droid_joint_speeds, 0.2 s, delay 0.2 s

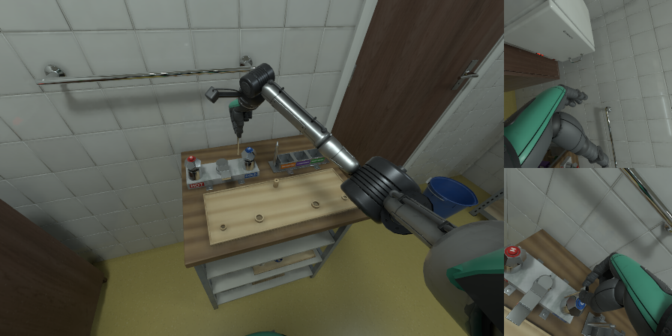R joints 63 22 -41 78 34 -80 26, 655 -137 197, -1 0 -100, 99 10 -1, 0, tips 15 37 125, 17 59 125, 6 45 63, -10 42 56, -22 42 51. L joints -15 16 95 141 97 -79 93, 246 470 441, 85 -50 17, -53 -75 41, 96, tips 15 12 123, 21 -106 124, 4 -106 125, -13 -107 122, -28 -104 102. Torso joints 272. Base. Head -16 38. Camera 124 -24 551, 69 -22 -69, -27 -96 3

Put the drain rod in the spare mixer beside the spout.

[0.11, -0.40, -0.09, -0.77, -0.14, 0.44, -0.01, 1.00, 0.000, 0.000, 0.000, 0.000, 0.000, 0.000, 0.000, 0.000, 0.000, 0.000, 0.000, 0.000, 0.000, 0.000, 0.000, 0.00, 0.00, 0.01, 0.01, 0.00, 0.00, 0.01, 0.00, 0.000, 0.000, 0.000, 0.000, 0.000, 0.000, 0.000, 0.000, 0.000, 0.000, 0.000, 0.000, 0.000, 0.000, 0.000, 0.000, 0.000, 0.000, 0.00, 0.00, 0.00]
